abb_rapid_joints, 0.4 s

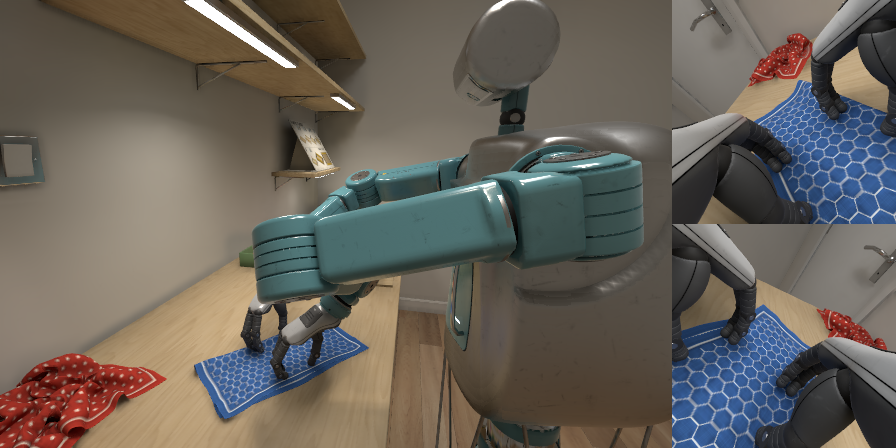R joints 90 22 -112 78 108 -27 -16, 526 -13 797, -14 11 -98, 49 87 3, 48, tips 15 15 124, 21 78 125, 4 78 125. L joints 87 10 -115 109 42 -98 155, 441 53 797, 14 -11 -98, -73 -68 -2, 47, tips 15 -16 124, 21 -78 125, 4 -78 125. Torso joints 269. Base. Camera 251 617 1220, 19 -96 -22, -98 -20 1
T_ROB_R: MoveAbsJ [89.6,22.2,-111.5,77.8,108.2,-26.9,-15.8], vmax, fine, tool0;
T_ROB_R: g_MoveTo 47.7;
T_ROB_R: Set_thumb [14.7,15.2,124.1];
T_ROB_R: Set_index [21.3,77.9,125.2];
T_ROB_R: Set_middle [4.1,77.9,125.1];
T_ROB_L: MoveAbsJ [87.4,10.2,-115.2,108.8,42.3,-98.4,154.8], vmax, fine, tool0;
T_ROB_L: g_MoveTo 46.9;
T_ROB_L: Set_thumb [14.6,-16.1,124.2];
T_ROB_L: Set_index [21.1,-78.1,125.4];
T_ROB_L: Set_middle [4.1,-78.0,125.4];
Set_torso [268.6];
Set_base [0.0,0.0,0.0];

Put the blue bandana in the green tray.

T_ROB_R: MoveAbsJ [88.7,21.8,-111.3,77.1,108.2,-26.7,-16.3], vmax, fine, tool0;
T_ROB_R: Set_thumb [14.8,15.0,124.1];
T_ROB_R: Set_index [21.3,78.1,125.3];
T_ROB_R: Set_middle [4.1,78.4,125.1];
T_ROB_L: MoveAbsJ [86.9,10.0,-115.5,107.7,41.9,-97.7,154.5], vmax, fine, tool0;
T_ROB_L: g_MoveTo 47.3;
T_ROB_L: Set_thumb [14.8,-15.8,124.2];
T_ROB_L: Set_index [21.0,-77.7,125.4];
T_ROB_L: Set_middle [4.1,-78.1,125.4];
